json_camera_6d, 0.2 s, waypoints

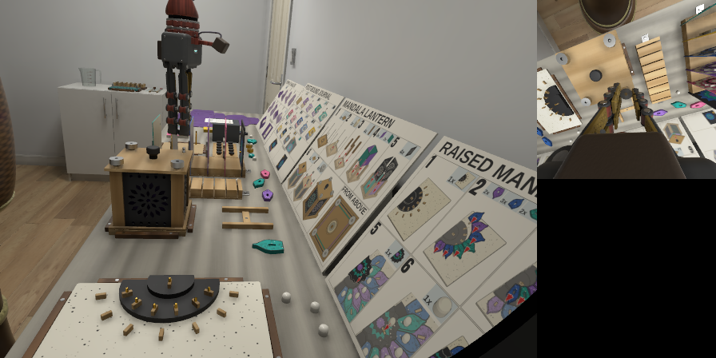R -185 -118 742, -9 94 34, 16 -32 93, 22. Base. Camera 359, 9 -94 -34
{"arm": {"position": [-0.185, -0.118, 0.742], "rotation": [-0.983, -0.142, 0.119, 0.160, -0.322, 0.933], "gripper": 0.022}, "base": [0.000, 0.000, 0.000]}

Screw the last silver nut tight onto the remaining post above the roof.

{"arm": {"position": [-0.185, -0.116, 0.741], "rotation": [-0.984, -0.137, 0.113, 0.152, -0.322, 0.935], "gripper": 0.014}, "base": [0.000, 0.000, 0.000]}
